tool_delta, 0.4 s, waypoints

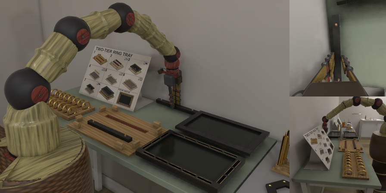R 169 616 1453, 12 98 13, -64 17 -74, 24. Base. Camera 635, 1 37 93, 100 -2 0

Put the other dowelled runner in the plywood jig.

R501553445500500500487
